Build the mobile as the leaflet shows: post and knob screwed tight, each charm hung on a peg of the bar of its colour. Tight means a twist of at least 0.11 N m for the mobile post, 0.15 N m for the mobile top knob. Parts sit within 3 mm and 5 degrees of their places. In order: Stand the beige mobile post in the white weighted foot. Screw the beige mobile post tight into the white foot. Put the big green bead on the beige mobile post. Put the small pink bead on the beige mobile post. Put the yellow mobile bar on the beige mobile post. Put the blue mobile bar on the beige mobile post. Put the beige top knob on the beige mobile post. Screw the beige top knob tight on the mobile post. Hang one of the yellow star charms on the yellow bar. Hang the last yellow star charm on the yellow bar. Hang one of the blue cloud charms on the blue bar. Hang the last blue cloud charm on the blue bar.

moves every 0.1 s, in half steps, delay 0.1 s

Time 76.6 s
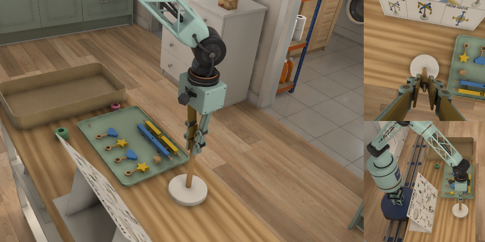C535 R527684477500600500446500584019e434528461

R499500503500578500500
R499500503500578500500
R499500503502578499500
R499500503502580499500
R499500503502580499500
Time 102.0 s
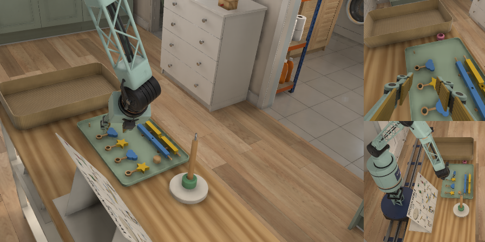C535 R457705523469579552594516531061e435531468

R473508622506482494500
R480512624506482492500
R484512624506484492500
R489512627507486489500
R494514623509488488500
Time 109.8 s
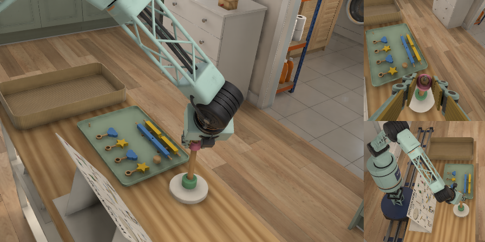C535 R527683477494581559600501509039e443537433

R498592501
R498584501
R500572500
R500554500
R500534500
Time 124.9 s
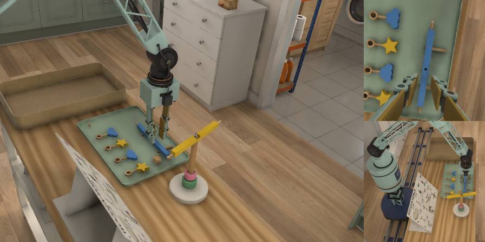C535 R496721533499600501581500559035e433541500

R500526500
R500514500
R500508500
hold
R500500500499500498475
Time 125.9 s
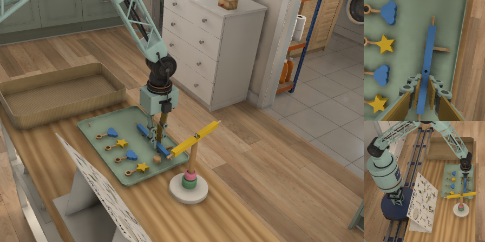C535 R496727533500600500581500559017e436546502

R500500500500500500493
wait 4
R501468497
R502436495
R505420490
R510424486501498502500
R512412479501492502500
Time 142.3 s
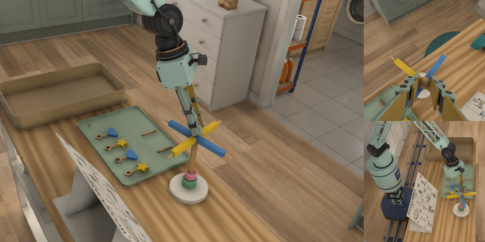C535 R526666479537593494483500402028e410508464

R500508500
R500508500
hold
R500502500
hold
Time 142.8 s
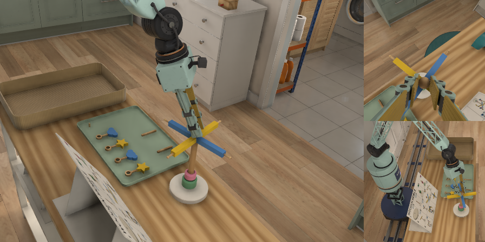C535 R526667479537593494483500401028e411509464

hold
R500502500500500500520
R500500500
hold
hold
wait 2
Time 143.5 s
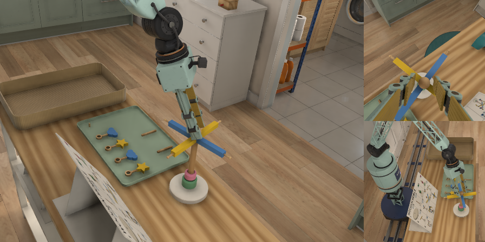C535 R526667479537593494483500401049e411509464

R500500500501500504500
R502498499502498512500
R504498499503496520500
R502500499503496527500
R503502501504494530500
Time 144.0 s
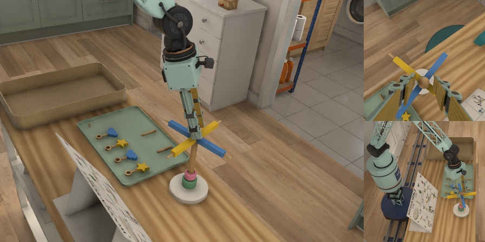C535 R527667479527596495484499401049e414511463

R505504502507494532500
R504506501506494530500
R503506501504496524500
R501504502503498516500
R500502500503498508500
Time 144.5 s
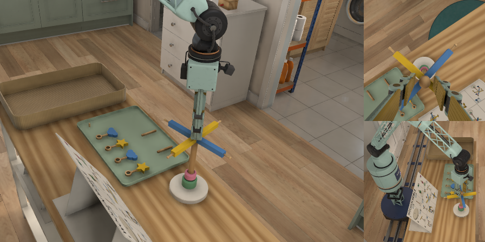C535 R528668479502600499489500401049e426521461

hold
hold
hold
R500498500500500500475
hold
R500500500
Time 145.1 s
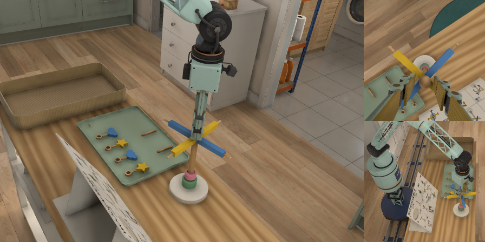C535 R527668479500600500490500401049e428522461

hold
hold
hold
hold
hold
R500500500500524500500
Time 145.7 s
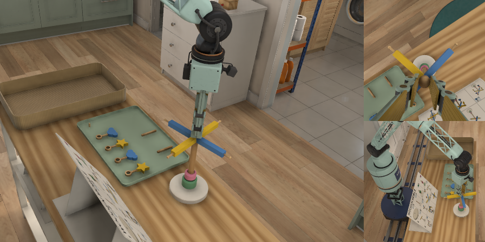C535 R527668479500600500490500401028e428522461

R500502500500550500500
R501502502500566500500
R501502502500574500500
R501502502500578500500
R501502502500578500500
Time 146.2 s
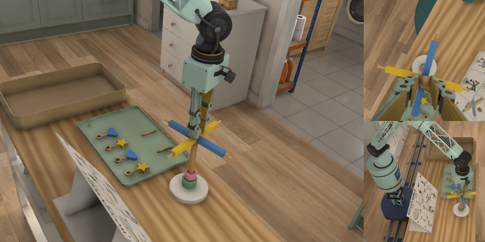C535 R527668479500600500439500421028e428522461

R501502502500578500500
R501502502500580500500
R501502502500580500500
R501502502500578500500
R501502502500578500500
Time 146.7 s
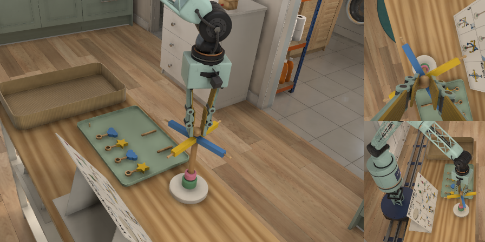C535 R527668479500600500401500486028e428522461

R501502504500580500500
R503502503500580500500
R503502501500578500500
R503502501502578499500
R501502502502580499500
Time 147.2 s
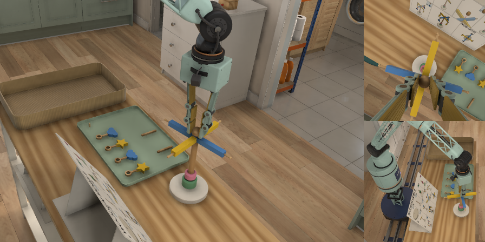C535 R527668479500600500419500558028e428523461

R503502501500580500500
R503502503500580500500
R503502501500580500500
R503502501500578500500
R503502501500578500500
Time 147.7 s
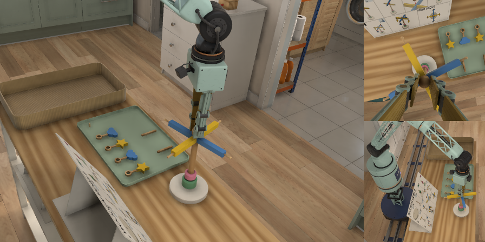C535 R527668479500600500483500599028e428523461

R503502501500580500500
R503502501499580498500
R503502501499578498500
R503502501499578498500
R502502499500580500500
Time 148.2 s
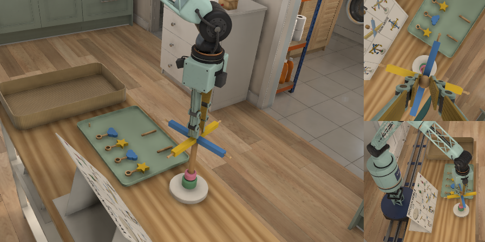C535 R527668479500600500557500582028e428523461

R502502499502580499500
R502502499500578500500
R503502501500578500500
R503502501500578500500
R502502499499580498500
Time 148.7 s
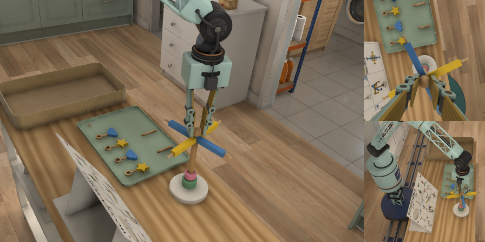C535 R527668479499600500598501520028e428523461

R502502499499580498500
R502502499500578500500
R502502499500578500500
R500502500500580500500
R500502500500578500500
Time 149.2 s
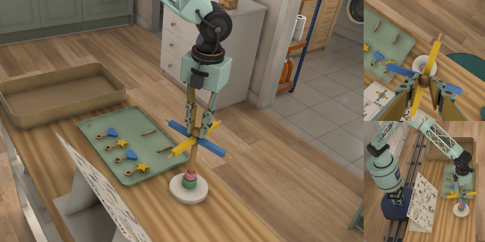C535 R527668479500600500584500445028e428523461

R500502500500572500500
R500502500500562500500
R500502500500546500500
R500502500500528500515
R500502500500512500509
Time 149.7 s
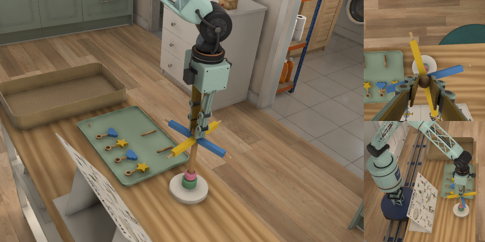C535 R527668479500600500540500408028e428523461

hold
R500502500500500500500
R500500500500492500500
R500498500500472500500
R500498500500450500500
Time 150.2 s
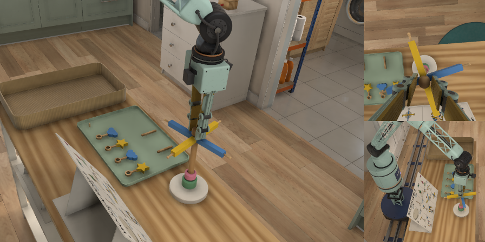C535 R527669479500600500542500409038e428523461

R500500500500434500500
R500500500500426500500
R500500500500422500500
R500500500500422500500
R500500500500422500500
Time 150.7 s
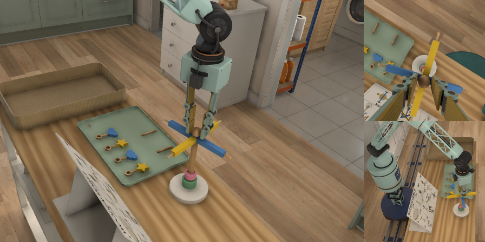C535 R527668479500600500589500455037e428523461

R500500500500422500500
R500500500500422500500
R500500500500424500500
R500500500500424500500
R500500500500422500500
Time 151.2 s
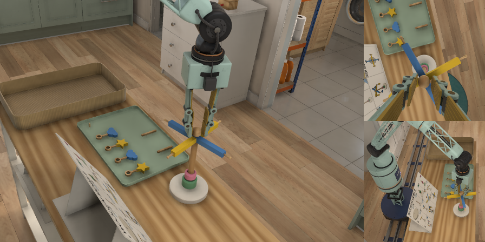C535 R527668479500600500596500529037e428523461

R500500500500422500500
R500500500500422500500
R500500500500422500500
R502500499500424500500
R500500500500424500500
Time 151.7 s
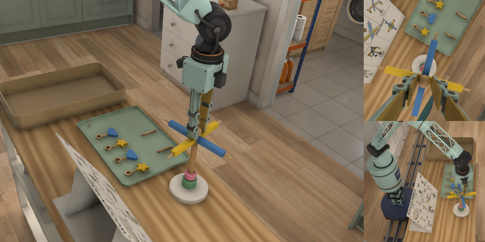C535 R527668479500600500549500587037e428522461

R500500500500422500500
R500500500500422500500
R500500500500424500500
R500500500500424500500
R500500500500422500500
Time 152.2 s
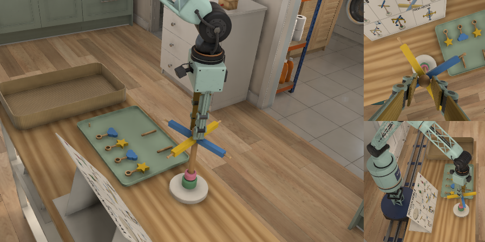C535 R527668479500600500476500597037e428522461

R500500500500422500500
R500500500500422500500
R500500500500422500500
R500500500500422500500
R500500500500424500500
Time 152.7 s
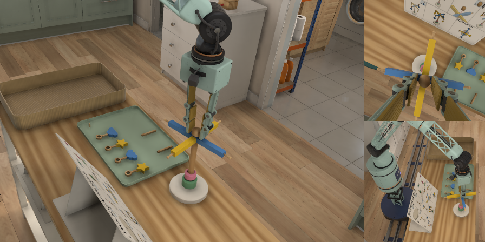C535 R527668479500600500415500553037e428522461

R500500500500424500500
R500500500500422500500
R500500500500422500500
R500500500500422500500
R500500500500422500500
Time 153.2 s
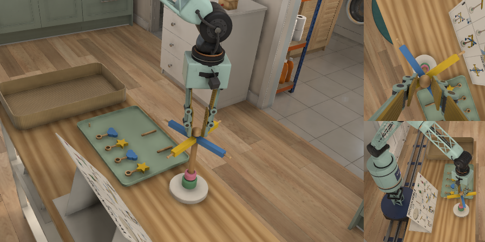C535 R527668479500600500402500480037e428523461

R500500500500424500500
R500500500500428500500
R500500500500434500500
R500500500500452500500
R500500500500470500486
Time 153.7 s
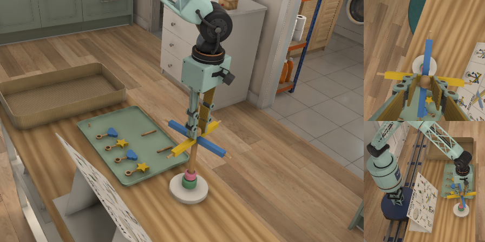C535 R527668479500600500437500423037e428523461

R500500500500484500500
hold
hold
hold
hold
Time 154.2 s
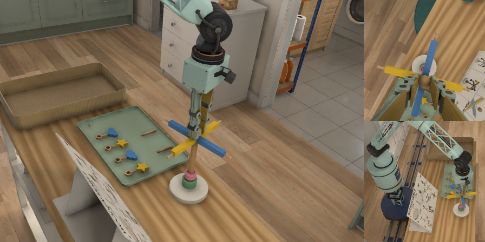C535 R527668479499600500445499416029e428523461

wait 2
R501500502501524497500
R501500502499550498500
R501500502500566500500
R501500502502574499500
R501500502502578499500
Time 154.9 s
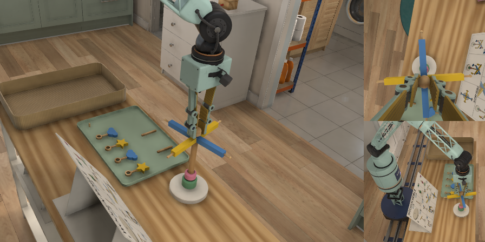C535 R527668479500600500417500444029e428523461

R503500501500578500500
R503500501500578500500
R501500502500580500500
R501500502500580500500
R503500501500578500500
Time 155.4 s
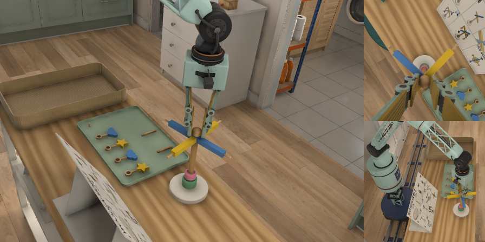C535 R527668479500600500401500516029e428523461

R503500501500578500500
R503500501502580499500
R503500501502578499500
R503500501500578500500
R503500503500580500500
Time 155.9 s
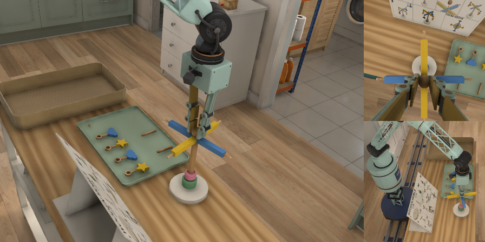C535 R527668479500600500439500579029e428523461

R503500501499580498500
R503500501499578498500
R503500501499578498500
R503500501500580500500
R503500501500580500500
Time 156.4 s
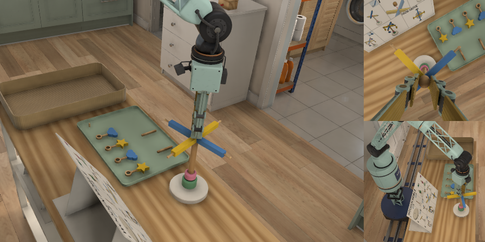C535 R527668479500600500511500599029e428523461

R503500501499578498500
R503500501499578498500
R502500499499580498500
R503500501500580500500
R503500501502578499500
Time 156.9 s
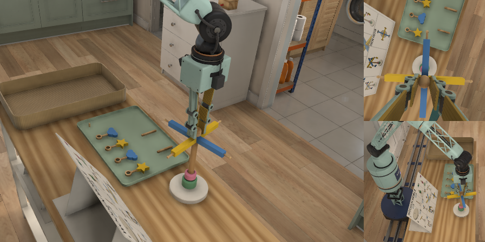C535 R527669479500600500577500564029e428523461

R502500499502578499500
R502500499500578500500
R503500501500578500500
R502500499499578498500
R502500499499578498500
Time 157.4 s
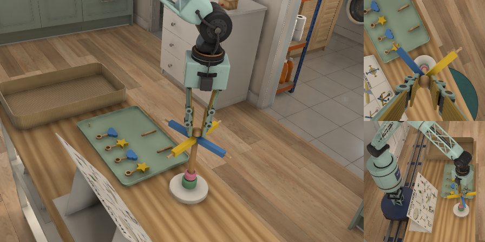C535 R527669479500600500600500494029e428523461

R502500499500578500500
R502500499500578500500
R500500500500578500500
R501500502500574500500
R500500500500568500500
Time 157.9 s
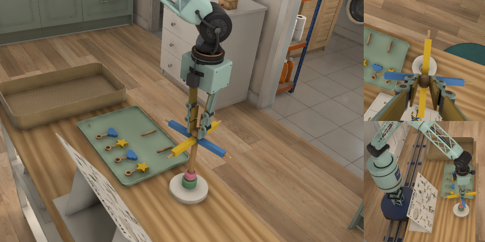C535 R527669479500600500568500427029e428523461

R500500500500552500500
R500500500500534500515
R500500500500518500508
hold
hold
